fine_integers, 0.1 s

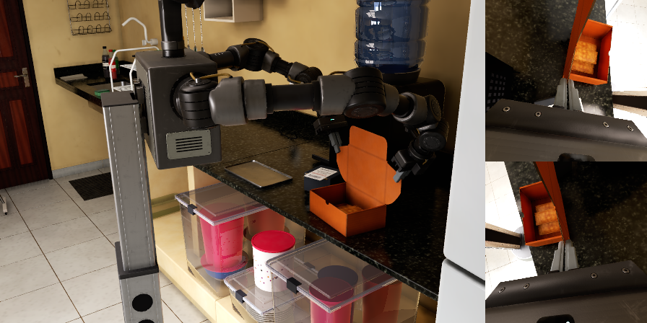R 671 -197 188, -7 58 -81, 99 12 0, 1. L 632 120 188, 7 -59 -81, -99 -12 -1, 1. Camera -165 -1418 749, 26 91 -33, 96 -29 -3
67064,-19677,18789,-17354,-19583,-5567,83,63189,11983,18800,19765,-17626,6554,102

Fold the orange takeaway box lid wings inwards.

66876,-19720,18765,-17634,-19380,-5655,0,62994,11938,18777,20114,-17316,6665,38
